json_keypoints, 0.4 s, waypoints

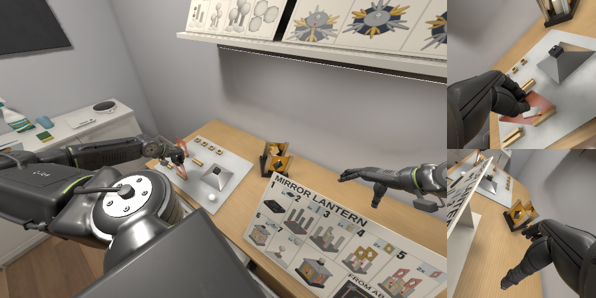R 579 1 241, 0 0 -100, 20 98 0, 81, tips 13 -10 103, 18 89 104, 3 90 105, -11 90 102, -24 88 86. L 228 555 122, 0 0 -100, -97 -24 0, 0, tips 13 -32 105, 18 -44 105, 4 -44 106, -10 -44 103, -24 -43 92. Base. Head 52 44. Camera 104 67 655, 45 57 -69, 78 -62 0
{"right": {"points": [579.4, 1.2, 361.1, 568.8, -48.5, 241.3, 589.3, 50.0, 240.9], "thumb": [12.6, -10.4, 103.3], "index": [17.7, 89.0, 104.3], "middle": [3.3, 89.6, 105.3], "ring": [-10.5, 89.9, 102.2], "little": [-23.6, 87.9, 85.7]}, "left": {"points": [227.8, 555.0, 242.1, 218.0, 552.6, 122.1, 237.4, 557.5, 122.1], "thumb": [12.6, -32.0, 104.7], "index": [18.1, -44.0, 105.0], "middle": [3.5, -43.9, 105.5], "ring": [-10.4, -43.8, 102.7], "little": [-23.7, -42.7, 92.2]}, "base": [0.0, 0.0, 0.000], "head": [0.900, 0.760]}

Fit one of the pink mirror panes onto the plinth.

{"right": {"points": [579.0, 0.4, 361.4, 568.4, -49.2, 241.6, 588.9, 49.3, 241.3], "thumb": [12.5, -10.3, 103.3]}, "left": {"points": [258.7, 534.4, 300.6, 248.6, 532.8, 180.6, 268.3, 536.1, 180.6], "thumb": [14.3, -50.2, 97.7], "index": [17.4, -37.9, 102.5], "middle": [3.5, -38.0, 102.7], "ring": [-9.9, -40.8, 101.5], "little": [-21.9, -40.4, 91.3]}, "base": [-0.1, 0.0, 0.000]}
